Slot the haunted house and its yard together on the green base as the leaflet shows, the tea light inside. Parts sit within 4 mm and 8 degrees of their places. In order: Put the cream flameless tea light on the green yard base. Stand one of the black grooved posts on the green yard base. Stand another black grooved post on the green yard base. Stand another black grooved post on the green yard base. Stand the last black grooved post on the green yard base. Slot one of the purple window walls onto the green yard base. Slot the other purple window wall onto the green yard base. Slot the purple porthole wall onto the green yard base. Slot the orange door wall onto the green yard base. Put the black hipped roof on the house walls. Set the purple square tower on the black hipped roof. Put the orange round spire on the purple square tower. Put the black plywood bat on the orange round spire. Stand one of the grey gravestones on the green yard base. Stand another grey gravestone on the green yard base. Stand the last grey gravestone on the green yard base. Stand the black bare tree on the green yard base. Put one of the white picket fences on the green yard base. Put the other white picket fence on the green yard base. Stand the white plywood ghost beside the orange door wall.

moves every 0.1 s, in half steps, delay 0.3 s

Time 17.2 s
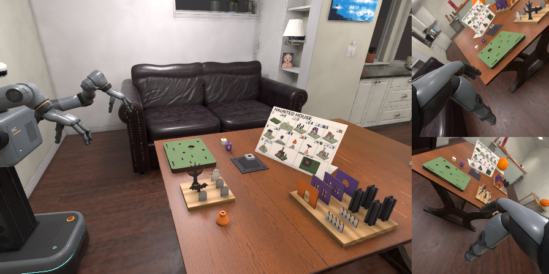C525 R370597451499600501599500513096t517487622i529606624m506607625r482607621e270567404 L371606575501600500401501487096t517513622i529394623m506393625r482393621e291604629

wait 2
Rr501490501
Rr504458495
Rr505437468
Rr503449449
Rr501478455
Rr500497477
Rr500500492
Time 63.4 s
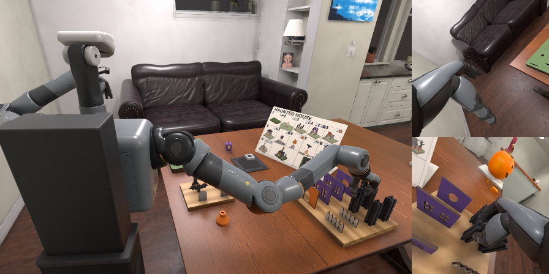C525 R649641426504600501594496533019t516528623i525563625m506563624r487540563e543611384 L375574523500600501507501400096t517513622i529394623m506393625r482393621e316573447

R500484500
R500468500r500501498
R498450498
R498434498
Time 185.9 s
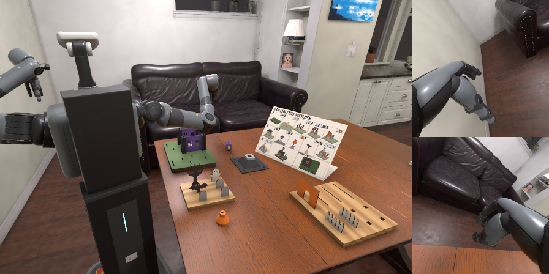C525 R505611629501600509506491599023t517527623i525567624m506566624r487540566e499602517 L282574536500600500558500419096t517513622i529394623m506393625r482393621e273573439

R506498494 L506496496 B514501506
B504500500
B500500493
B499500485
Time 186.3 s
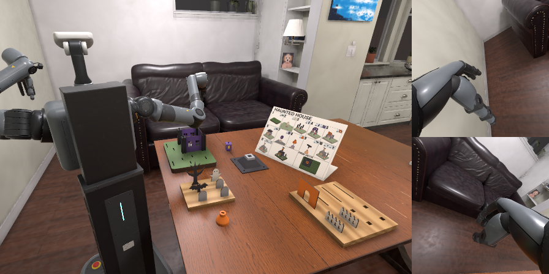C525 R489611645500600509501491600023t517527623i525567624m506566624r487540566e486602534 L270574541500600500562500421096t517513622i529394623m506393625r482393621e264573445

B499500475
R500502502500502500500 L500502504 B499500466
R502500500 B499500458
R504500496500500500500 B498500451
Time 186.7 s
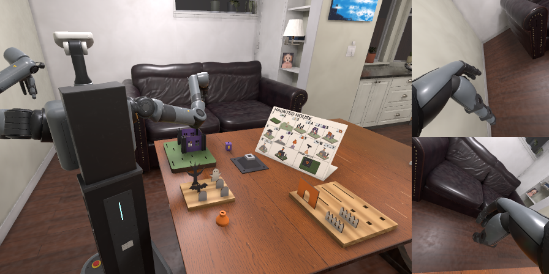C525 R494611641500600510504490599023t517527623i525567624m506566624r487540566e487602533 L273574544500600501559501420096t517513622i529394623m506393625r482393621e264573448

L504498500 B498500444
B498501438
B498501432
R502500500 B498501428
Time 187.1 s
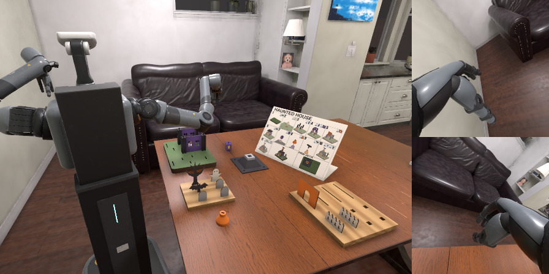C525 R519611626502600509518491598023t517527623i525567624m506566624r487540566e496603520 L286574559500600501548501412096t517513622i529394623m506393625r482393621e264573463

B498501423
B498501419
B498501417
R500500498 B498501416
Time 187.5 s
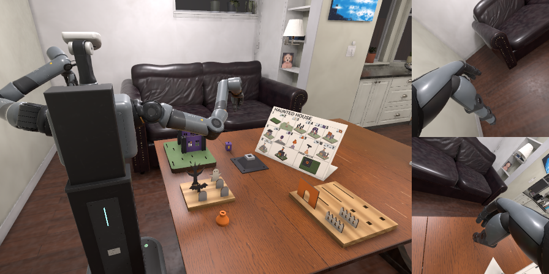C525 R552611595504600509537491592023t517527623i525567624m506566624r487540566e508603498 L311574578500600501529501404096t517513622i529394623m506393625r482393621e270573488

L500500500 B497501416
B497501417
B498501419
B499501423
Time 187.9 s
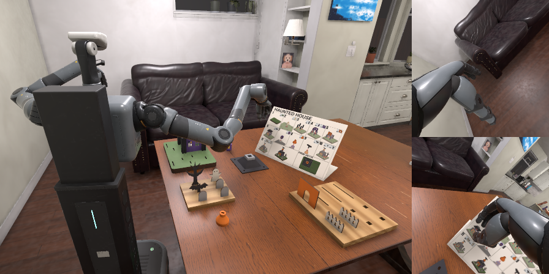C525 R583611551506600508559491580023t517527623i525567624m506566624r487540566e516603468 L345574594500600501505501400096t517513622i529394623m506393625r482393621e283573515

B498501426
R498498502 B498501430
B499501437
B499501443
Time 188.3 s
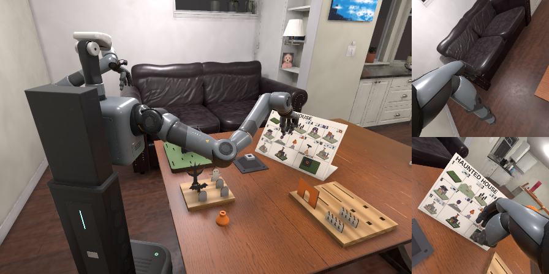C525 R602611502507600506576490564023t517527623i525567624m506566624r487540566e517603437 L380574600500600501481501402096t517513622i529394623m506393625r482393621e301573539

B499501449
R500500504 B499501458
L496500500 B499501466
R498498502 B500501474
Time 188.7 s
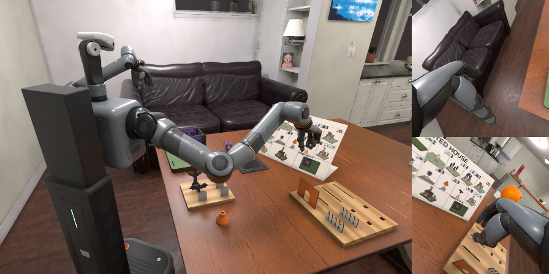C525 R608611461508600505587490549023t517527623i525567624m506566624r487540566e512603412 L409574599500600501463501407096t517513622i529394623m506393625r482393621e321573554

R498498502 B500501483
R500500506 L498500502 B500501492
R500500504
hold
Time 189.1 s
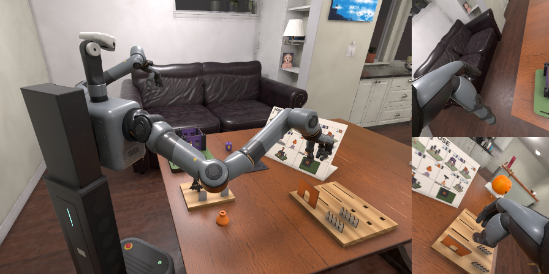C525 R608611441509600504591490540023t517527623i525567624m506566624r487540566e507603399 L422574596500600501455501411096t517513622i529394623m506393625r482393621e332573561

L498500500
hold
hold
R498510500t500499500i500501500m500502500 B500500500
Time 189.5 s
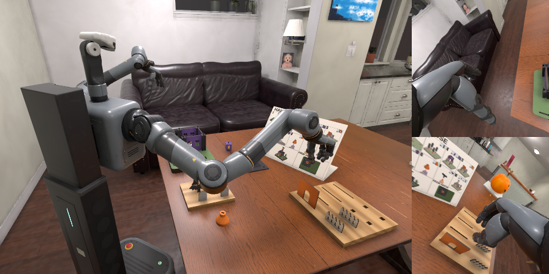C525 R608611440509600504591490540023t517527623i525567624m506566624r487540566e507603398 L423574596500600501454501411096t517513622i529394623m506393625r482393621e334573562

R498522502
R498536502m500501500
R496546502
R496556504
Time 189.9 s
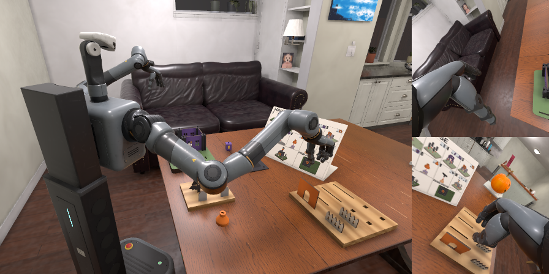C525 R608613440509600504591490540024t517526623i525567624m506567624r487540566e506603398 L423574596500600501454501411096t517513622i529394623m506393625r482393621e333573562

R498560506
R500556506
R500548506500498500500
R500538506
